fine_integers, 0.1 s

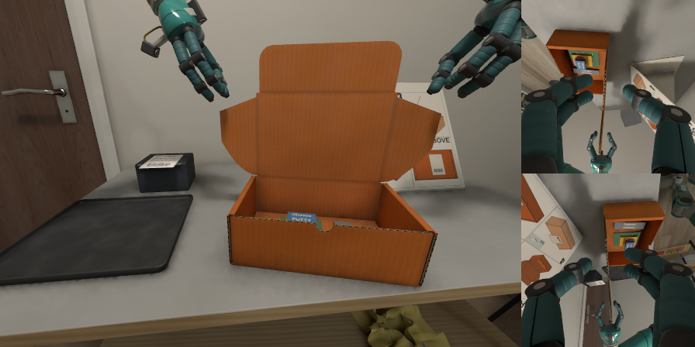R 601 -200 247, -2 50 -86, -100 -2 1, 40, tips 0 -29 145, 12 28 146, -12 28 146. L 605 165 241, 0 -49 -87, 100 1 0, 37, tips 0 27 145, 12 -27 146, -12 -27 146. Base. Head 10 19. Camera 195 16 229, 93 16 -32, 17 -99 0
60075,-20049,24750,-19513,19134,5394,3956,0,-2904,14544,1152,2772,14621,-1152,2750,14625,60474,16453,24075,19179,19440,-5108,3675,0,2714,14456,1152,-2670,14616,-1151,-2673,14601,0,0,0,1715,3301

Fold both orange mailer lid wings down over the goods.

60407,-19745,23975,-19464,19137,5333,4017,0,-2947,14574,1151,2748,14632,-1152,2730,14646,60437,16421,24061,19179,19442,-5109,3849,0,2874,14550,1151,-2767,14710,-1152,-2782,14695,0,0,0,1713,3300
